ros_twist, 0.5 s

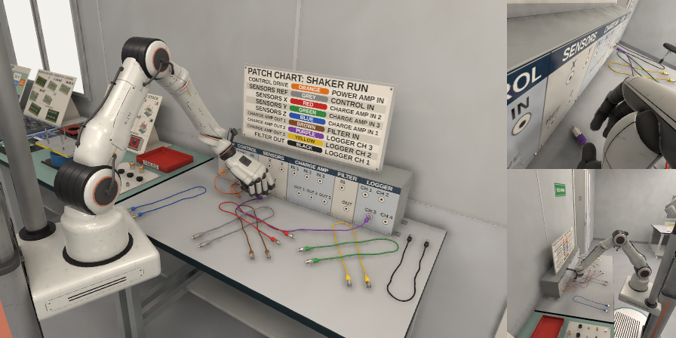R 671 138 30, 26 8 -96, 43 -90 4, 11, tips 24 44 155, 25 90 157, 9 62 105, -14 57 94, -30 55 85. Base. Camera -87 -875 705, 54 74 -41, 82 -58 3

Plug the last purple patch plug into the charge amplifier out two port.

twist: {linear: {x: 0.023, y: -0.007, z: -0.059}, angular: {x: 0.00, y: 0.00, z: 0.01}}
gripper: {position: 0.012}
thumb: {thumb_x: 0.000, thumb_y: 0.000, thumb_z: 0.000}
index: {index_x: 0.000, index_y: 0.000, index_z: 0.000}
middle: {middle_x: 0.000, middle_y: 0.000, middle_z: 0.000}
ring: {ring_x: 0.000, ring_y: 0.000, ring_z: 0.000}
little: {little_x: 0.000, little_y: 0.000, little_z: 0.000}
cmd_vel: {linear: {x: 0.000, y: 0.000}, angular: {z: 0.000}}
